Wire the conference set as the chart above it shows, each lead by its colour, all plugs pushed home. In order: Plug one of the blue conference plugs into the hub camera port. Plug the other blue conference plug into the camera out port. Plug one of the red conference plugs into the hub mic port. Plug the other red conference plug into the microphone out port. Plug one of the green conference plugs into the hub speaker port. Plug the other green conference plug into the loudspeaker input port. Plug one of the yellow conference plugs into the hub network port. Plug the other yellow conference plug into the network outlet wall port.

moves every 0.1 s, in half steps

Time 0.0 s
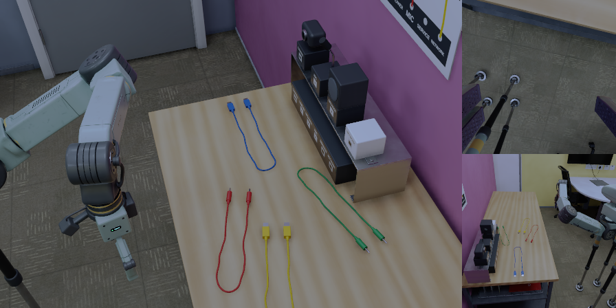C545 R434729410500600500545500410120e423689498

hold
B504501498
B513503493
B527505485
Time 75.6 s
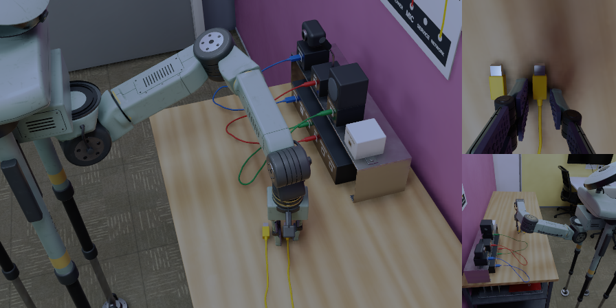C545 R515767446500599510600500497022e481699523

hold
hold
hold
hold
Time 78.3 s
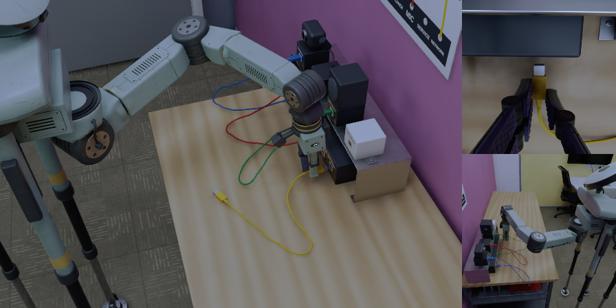C545 R533760489510599503525500403015e465709553

R511500504
R513500505
R512500502
R510500502
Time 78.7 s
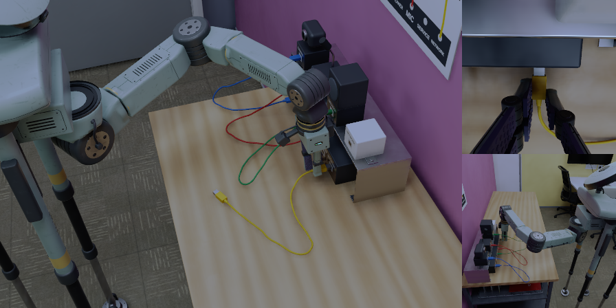C545 R536760490510599503525500403015e466709552

R510500502
R508500502
hold
hold
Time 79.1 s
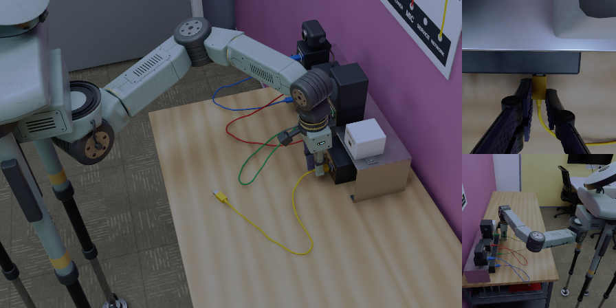C545 R537760490510599503525500403015e466709551

hold
R506500501
R510500502
R511500504
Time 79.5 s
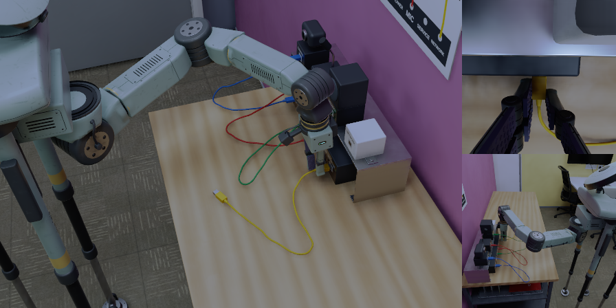C545 R537760490509600503525500403015e467709551

R513500505
R517500506
R520502504
hold
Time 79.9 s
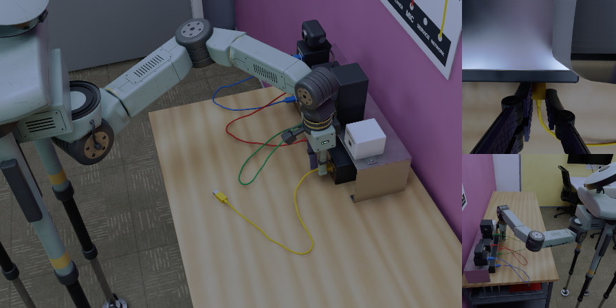C545 R538760491509600503525501403015e467709550

hold
hold
R504502501
R498502500
hold
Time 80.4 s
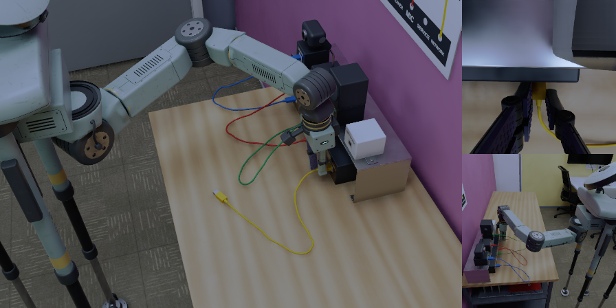C545 R538760491510599503525500403015e467709551

R498500500
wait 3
R498500500500500500516
hold
hold
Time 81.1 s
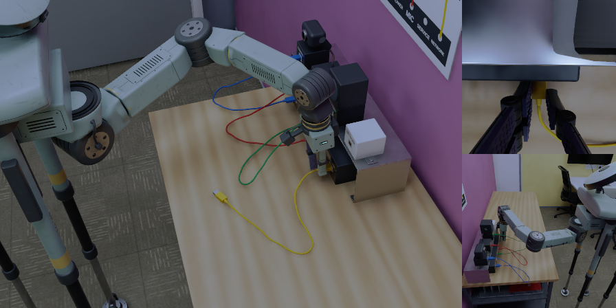C545 R538760491510599503525500403019e467709551

hold
hold
hold
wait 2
R494480499
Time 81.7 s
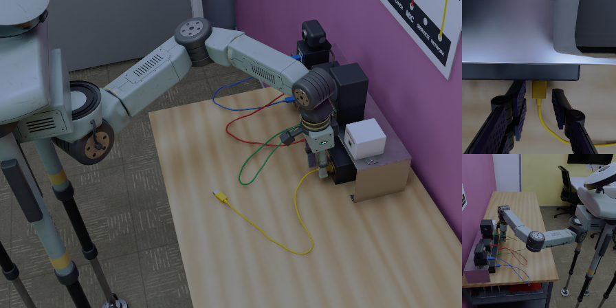C545 R538760491510599503525500403031e467709551

R487460495500494500500
R464450488500472500500
R440460484500448500504
R421480478500426500500
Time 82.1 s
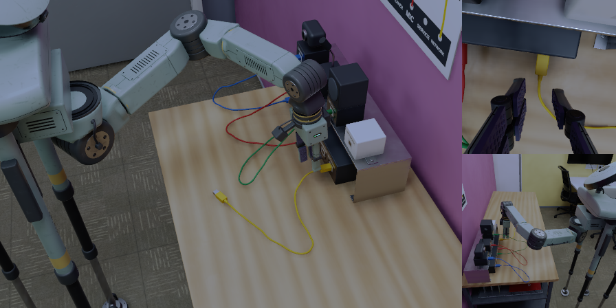C545 R531752489510599505543500410032e464703552

R411496474500410502505
R408506473500404502500
R408508473500402502500
R408508473500404500500
